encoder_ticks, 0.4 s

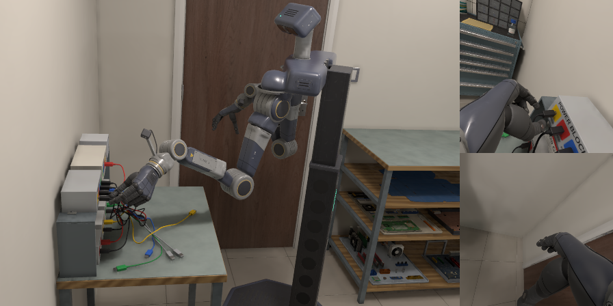R joints 27 5 -3 128 14 -98 -17, 390 -278 133, 0 0 -100, 100 0 0, 96, tips 15 -12 123, 21 106 124, 4 106 125, -13 107 122, -28 104 102. L joints 57 30 -5 89 -22 -59 93, 410 708 213, 72 45 -54, 53 -85 0, 12, tips 14 -28 124, 15 -66 126, 6 -44 70, -10 -40 62, -21 -39 57. Torso joints 661. Base. Camera -224 1760 834, 26 -90 -36, -95 -30 8
2353,2108,2009,3505,2212,930,1858,96,15,-12,123,21,106,124,4,106,125,-13,107,122,-28,104,102,2692,2386,1987,3065,1803,1379,3107,12,14,-28,124,15,-66,126,6,-44,70,-10,-40,62,-21,-39,57,661,0,0,2048

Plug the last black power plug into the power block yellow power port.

2353,2108,2009,3506,2212,930,1858,96,15,-12,123,21,106,124,4,106,125,-13,107,122,-28,104,102,2690,2384,1987,3069,1802,1377,3107,11,14,-28,124,15,-65,126,6,-44,73,-10,-40,66,-21,-39,60,661,0,0,2048
